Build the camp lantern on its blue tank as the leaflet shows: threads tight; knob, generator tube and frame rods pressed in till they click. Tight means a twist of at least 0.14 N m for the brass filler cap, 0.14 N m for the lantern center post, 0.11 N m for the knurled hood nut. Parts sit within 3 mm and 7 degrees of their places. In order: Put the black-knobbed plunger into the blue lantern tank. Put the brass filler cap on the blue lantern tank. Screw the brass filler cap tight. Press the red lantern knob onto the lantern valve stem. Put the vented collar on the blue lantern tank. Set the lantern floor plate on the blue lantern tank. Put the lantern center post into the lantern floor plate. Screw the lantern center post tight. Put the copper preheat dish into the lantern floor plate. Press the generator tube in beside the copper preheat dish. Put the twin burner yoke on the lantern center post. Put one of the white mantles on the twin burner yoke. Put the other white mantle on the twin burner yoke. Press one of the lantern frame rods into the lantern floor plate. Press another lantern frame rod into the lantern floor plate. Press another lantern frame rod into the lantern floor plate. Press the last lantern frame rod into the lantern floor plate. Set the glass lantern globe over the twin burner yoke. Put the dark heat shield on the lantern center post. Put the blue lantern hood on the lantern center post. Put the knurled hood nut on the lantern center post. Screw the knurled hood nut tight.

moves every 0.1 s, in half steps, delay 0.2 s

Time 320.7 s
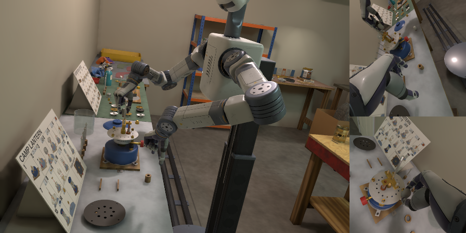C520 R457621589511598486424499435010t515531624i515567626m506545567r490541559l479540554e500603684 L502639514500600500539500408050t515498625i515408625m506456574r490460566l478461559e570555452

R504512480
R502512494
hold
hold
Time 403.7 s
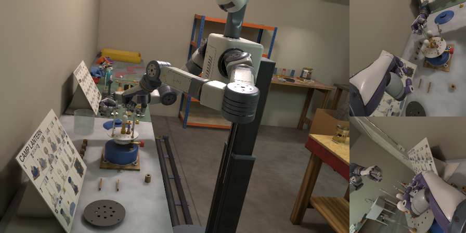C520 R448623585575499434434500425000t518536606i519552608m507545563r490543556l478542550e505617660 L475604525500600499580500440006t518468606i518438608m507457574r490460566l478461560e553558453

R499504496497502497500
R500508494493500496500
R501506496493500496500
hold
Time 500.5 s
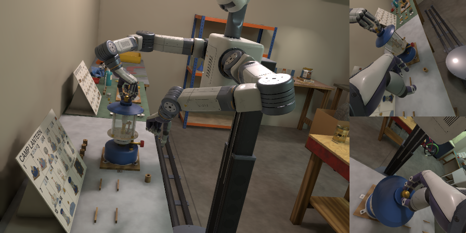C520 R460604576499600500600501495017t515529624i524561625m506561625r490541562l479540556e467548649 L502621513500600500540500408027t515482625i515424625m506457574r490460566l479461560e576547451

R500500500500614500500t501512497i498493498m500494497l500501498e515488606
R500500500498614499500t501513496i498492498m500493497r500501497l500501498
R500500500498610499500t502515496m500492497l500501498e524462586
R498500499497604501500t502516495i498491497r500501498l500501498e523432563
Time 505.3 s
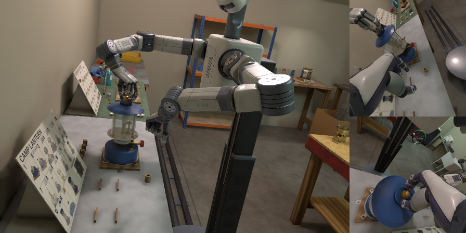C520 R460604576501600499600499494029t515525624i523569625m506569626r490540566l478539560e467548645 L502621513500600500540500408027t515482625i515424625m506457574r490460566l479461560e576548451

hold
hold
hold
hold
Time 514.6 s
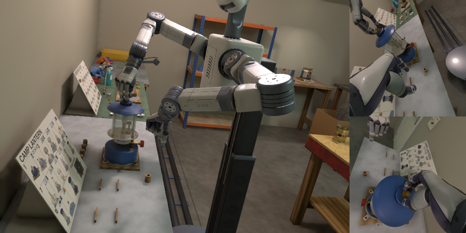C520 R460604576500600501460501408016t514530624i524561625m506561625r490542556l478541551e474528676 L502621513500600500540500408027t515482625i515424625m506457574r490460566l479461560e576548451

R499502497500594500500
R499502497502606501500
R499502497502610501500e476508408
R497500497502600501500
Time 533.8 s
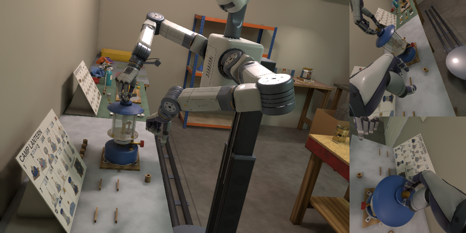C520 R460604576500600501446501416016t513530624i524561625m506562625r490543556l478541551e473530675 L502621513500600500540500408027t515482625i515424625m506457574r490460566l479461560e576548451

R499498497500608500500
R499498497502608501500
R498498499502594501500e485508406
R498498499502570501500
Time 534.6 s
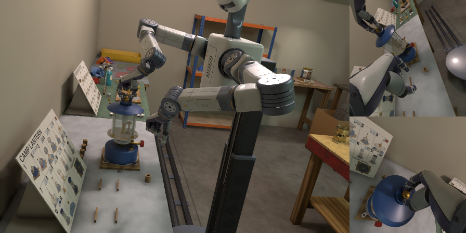C520 R460604576500600500401500511016t512530624i524561625m506562625r490543556l478541551e468534652 L502621513500600500540500408027t515482625i515424625m506457574r490460566l479461560e576548451

R498498499501498498500t504511497i499494498m500496498
R498498499501490498500t500503500i500499500m500499500
R498498499500470500500t499499500i500502500m500502500
R498500499500446500500t500497500i500504500m500504500e508490547
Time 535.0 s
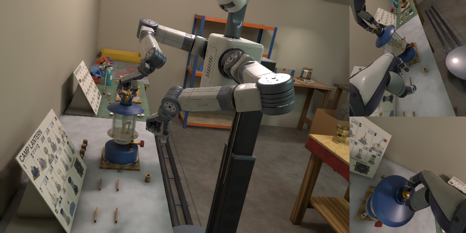C520 R460604576500600500401500510017t513529624i524561625m506562625r490543556l478541551e468534653 L502621513500600500540500408027t515482625i515424625m506457574r490460566l479461560e576547451

R500500500501422498500t500496500i500505500m500505500
R502500501501404498500t500497499e518494586
R501500503500396500500
R501502504500396500500t501500500i500503500m500501500r500498504l500500502e522492573
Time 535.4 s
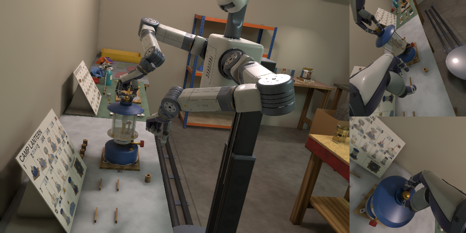C520 R459604576500600500405500468026t513525624i524565626m506566625r490543556l478541551e470533666 L502621513500600500540500408027t515482625i515424625m506457574r490460566l479461560e576548451

R499500502498410499500m500501500l500499503
R498500499498430499500t502501501m501501500r500497504
R499500497498456499500r500499505l501498505
Rl500500503
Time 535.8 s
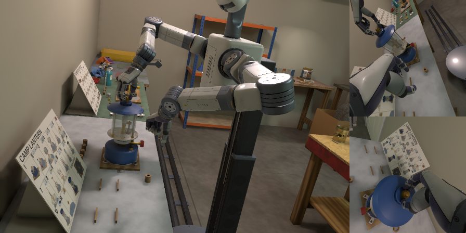C520 R460604576499600501447500415029t513524624i524568626m506568625r490541559l478541553e473531676 L502621513500600500540500408027t515482625i515424625m506457574r490460566l479461560e576548451

Rr500500504l500500503
Rl500500502
Rr500500502
hold
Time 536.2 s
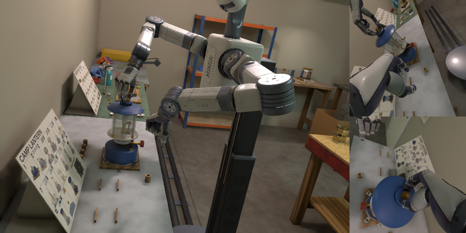C520 R460604576499600500458500409029t515525624i524569626m506568625r490540564l478540557e474531677 L502621513500600500540500408027t515482625i515424625m506457574r490460566l479461560e576548451

Rt500506500i500494500m500495500r500500501l501499502
hold
Ri500494500m500495500
Rt500500499i500494499m500495500
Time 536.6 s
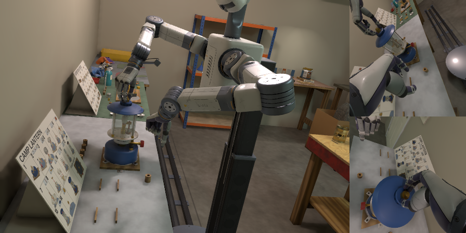C520 R460604576500600500458500409023t515527625i524564626m506565625r490540566l479539560e474531677 L502621513500600500540500408027t515482625i515424625m506457574r490460566l479461560e576548451

Ri500494499m500495500
Rt501502500i500498500m500499500
Rt501510498i499498499m500498498r500500499l500501499
Rt502519495i498495498m499496497r500500497l500500497
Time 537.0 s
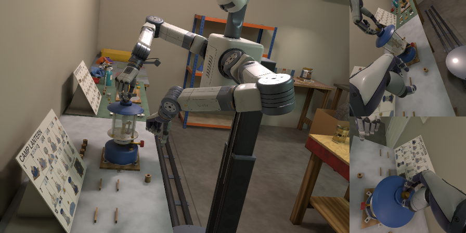C520 R459604576500600500458500409020t515526624i524560625m507561626r490540566l479539560e474531677 L502621513500600500540500408027t515482625i515424625m506457574r490460566l479461560e576548451

Rt502524492i498492497m499492496
Rt502521493i498491497r500500497l501500497
R498500499500512500500t502520494r500500497l501501497
R498500499501536498500r500500497
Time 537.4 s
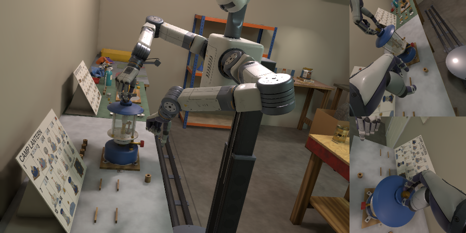C520 R460604576500600500458500409016t515530624i524561625m506562625r490540563l479539557e474531677 L502621513500600500540500408027t515482625i515424625m506457574r490460566l479461560e576548451

R498500499500564500500i499490497r500500497l500500498
R498500499502588501500r500500497l500500498
R498500499502602501500
R496500499500610500500
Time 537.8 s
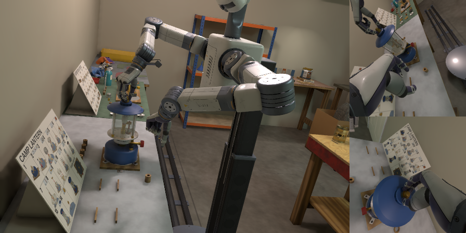C520 R460604576500600500426501433016t513530624i525560625m506562625r491540559l479540554e472533673 L502621513500600500540500408027t515482625i515424625m506457574r490460566l479461560e576548451

R498500499499604502500t505519494r499501498l500501498e481508405
R497500501502588501500
R497498501502560501500t509520494i497493497m500491496
R499500502502530501500t511520494m500490496r500502499l500501499
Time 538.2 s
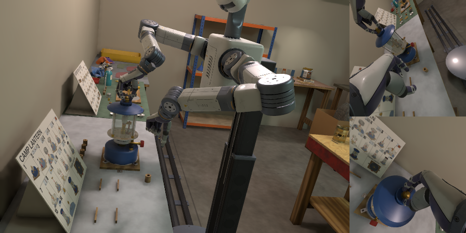C520 R460604576500600500400500498015t509530624i525558625m506562625r490541557l479541552e468536656 L502621513500600500540500408027t515482625i515424625m506457574r490460566l479461560e576548451

R499500504500510500500
hold
Rt512520494i498492497
Rt507511497i499495498m499494498
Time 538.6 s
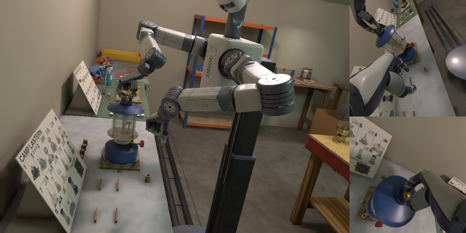C520 R460604576500600500401500511016t509530624i524559625m507563625r490542556l478541551e467536653 L502621513500600500540500408027t515482625i515424625m506457574r490460566l479461560e576548451

R499500502501496498500t500501500i500499500m500499500
R499500502501484498500t500498500i500502500m500502500
R499500502500460500500t500496500i500504500m500504500e505488535
R501500503500436500500t502495500i500508500m500506500r500499502l500499501
R501500503500412500500t504496500i500509500r500499504l500499504e515490581
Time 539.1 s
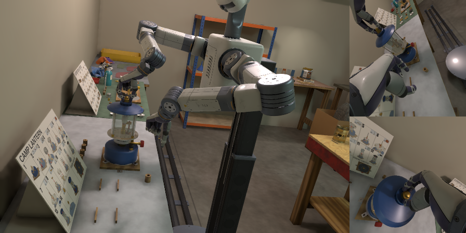C520 R459604576500600500400500503020t509528624i524561625m507564625r490542556l478541551e468535656 L502621513500600500540500408027t515482625i515424625m506457574r490460566l479461560e576548451

R502500501500398500500t505498500i500506500m500502500l501498504
R502500501500392500500t504500500r500499506l501499505
R500500500498398499500t502501500l500500502e523478558
R500498500498414499500r500499505l500500502
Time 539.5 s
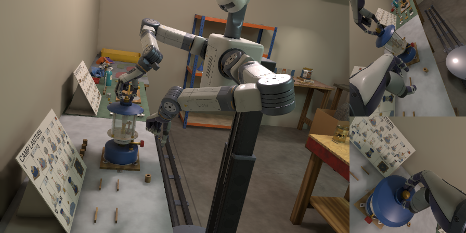C520 R460604576500600501418501443031t513524624i524569625m506569625r490541560l478540554e471534672 L502621513500600500540500408027t515482625i515424625m506457574r490460566l479461560e576548451

R501498498498426499500t501501500r500500502l500500502
R501500498498434499500r500500502
R498498499498436499500l500500502
R498500499498436499500e495550509
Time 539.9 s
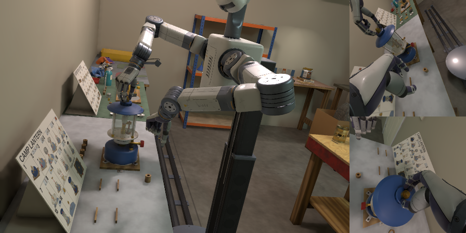C520 R460604576500600501465501407029t515525624i524569625m506569625r490540565l478540558e474530677 L502621513500600500540500408027t515482625i515424625m506457574r490460566l479461560e576548451

R500500500498436499500e492584510
R499502502500436500500e491594497
R499500502500434500500
R501500498500450500500
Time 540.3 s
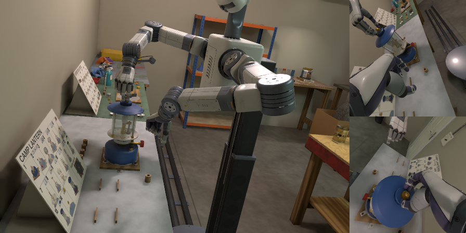C520 R460604576500600500509500400029t515525624i524569625m506569625r490540566l478540559e472544678 L502621513500600500540500408027t515482625i515424625m506457574r490460566l479461560e576547451

R501498496500476500500
R501500498500494500500
hold
Rm500499500
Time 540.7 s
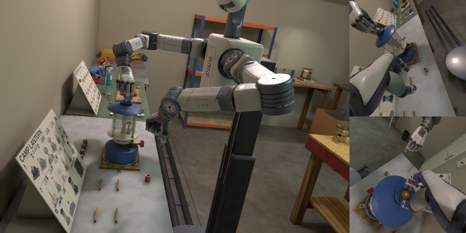C520 R460604576500600500536500407029t515525624i524569625m506569625r490540566l478540559e471549675 L502621513500600500540500408027t515482625i515424625m506457574r490460566l479461560e576548451

Rt500504500i500496500m500495500
R500500500
Rm500495500
Rt500499500i500496500m500495500
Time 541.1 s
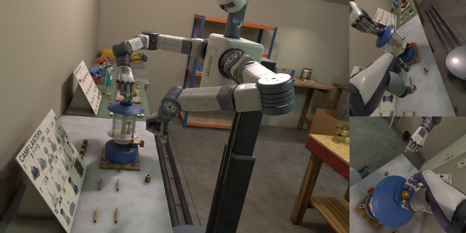C520 R460604576500600500536500407025t515526624i524567625m506566625r490540566l478540559e471549675 L502621513500600500540500408027t515482625i515424625m506457574r490460566l479461560e576548451

Rm500495500
Ri500496500m500495500
Ri499496500m500501500
hold
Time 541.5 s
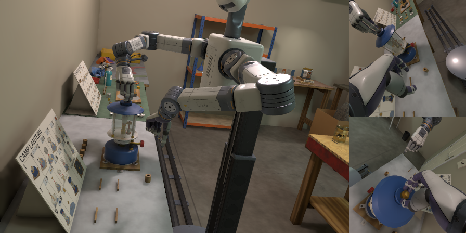C520 R460604576500600500536500407021t515526624i524563625m506561626r490540566l478540559e471549675 L502621513500600500540500408027t515482625i515424625m506457574r490460566l479461560e576548451

Rt500501500i499500500m500498499
Rt501509498i499497499m500494498r500500499l501500500
Rt501514497i499494498m499491497r500500497l501500497
Rt501512497i499495498
R499500502500512500500t501513497i499494498r500500497
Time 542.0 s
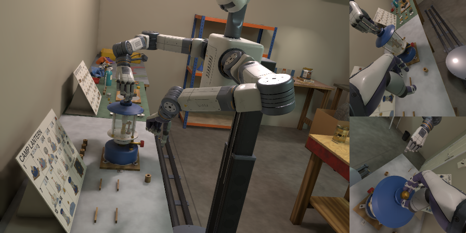C520 R460604576500600500536500407019t515527624i523561625m507560625r490540565l479540559e471549675 L502621513500600500540500408027t515482625i515424625m506457574r490460566l479461560e576548451

R499500502500532500500r500500497l501500498
R499500502500552500500t502514496i499494498m500492496l501501498
R497500501500566500500t504516496i499493498m500490496r500500497l500501498
R498500499500570500500t505519495i499492498m500488495r500500497l500500498e508454515
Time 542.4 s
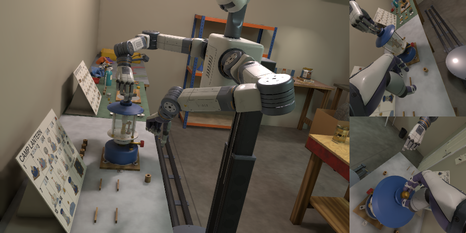C520 R460604576500600500522500402018t513528624i523560625m506560626r490540562l479540555e472546678 L502621513500600500540500408027t515482625i515424625m506457574r490460566l479461560e576548451

R500500500500562500500t506518495l500500498
R500500500498544499500r500501497l500500498
R500500500500524500500t509517495i498493497l500501498
hold
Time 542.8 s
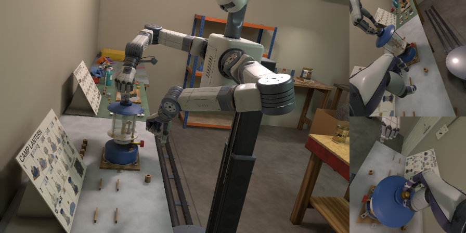C520 R460604576500600500478500402016t510529624i524559625m507560626r491540559l479540553e474539680 L502621513500600500540500408027t515482625i515424625m506457574r490460566l479461560e576548451

R497500501500502500500t511518495r499501499l500501499e501490498
Re501492498
hold
Rt512518495m498487494r500502499
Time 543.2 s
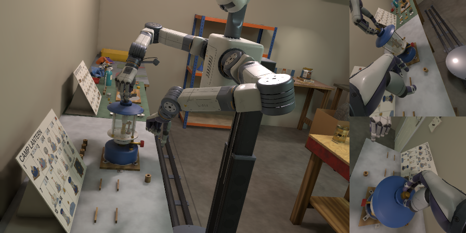C520 R460604576500600500472500404016t510529624i524559624m507560626r490541556l478541551e474538680 L502621513500600500540500408027t515482625i515424625m506457574r490460566l479461560e576548451

hold
Rt510515496i499495498m499490495
Rt502506499i499498500m501496499r500499500
Rt498499500i500501500m501501500
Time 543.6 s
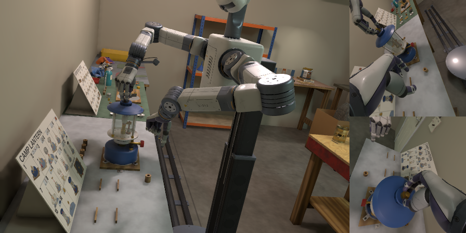C520 R460604576500600500472500404016t512529624i524559624m505560626r490543556l478542551e474538680 L502621513500600500540500408027t515482625i515424625m506457574r490460566l479461560e576548451

Rt498497500i500503500m501503500
Rt499495500i500504500m500505500
R500500500t502493500i500508500m500511499r500499504l500499501
Rt503497500i500508500m500508499l501498505
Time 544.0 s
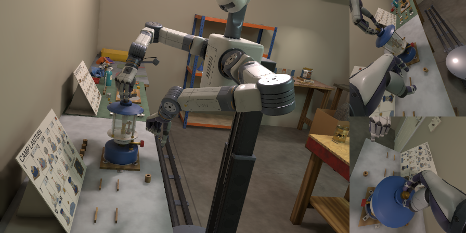C520 R460604576500600500472500404021t511526624i524562625m507562626r490542556l478542551e474538680 L502621513500600500540500408027t515482625i515424625m506457574r490460566l479461560e576548451

Rt503500500r500499508l500499504
Rt502502500l500499503
Rm500499500l500500502
Rt501500500r500500502
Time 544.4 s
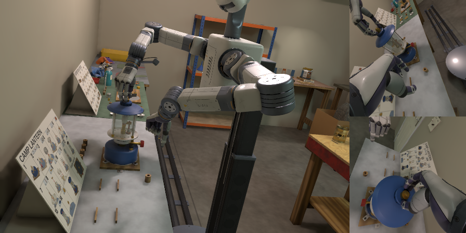C520 R460604576500600500471500404033t513523624i524570625m507571625r490540562l478540555e474538680 L502621513500600500540500408027t515482625i515424625m506457574r490460566l479461560e576548451

Rr500500502l500500502
hold
Rl500500502
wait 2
R501502503l501500501
hold
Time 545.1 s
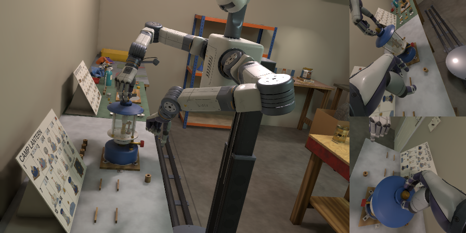C520 R460604576500600500471500404032t515523624i524570625m507570625r490540566l478540559e474538680 L502621513500600500540500408027t515482625i515424625m506457574r490460566l479461560e576548451

hold
Rl500499501
hold
R500490500t500488500i500512500m500512500
R501468504t500481500i500519500m500519500
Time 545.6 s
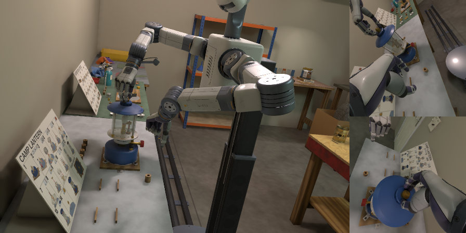C520 R460604576500600500471500404032t515523624i524570625m507570625r490540566l479539560e474538680 L502621513500600500540500408027t515482625i515424625m506457574r490460566l479461560e576548451

R499454527495498503500
R500456570486494504500i500509500
R500466608477490505500
R500476626473490506500
